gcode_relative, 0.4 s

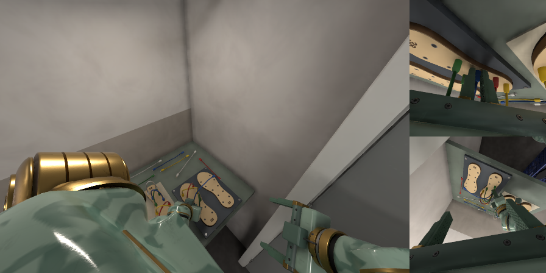R 309 36 306, 18 63 -76, -83 -32 -46, 100. L 259 314 33, 51 28 -81, -50 87 -1, 11. Base. Head 46 39. Camera 89 60 707, 54 56 -63, 72 -70 0

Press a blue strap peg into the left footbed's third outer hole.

T2 G91 G1 X0.4 Y0.7 Z-3.7 A0.0 B0.0 C0.0 S0.0
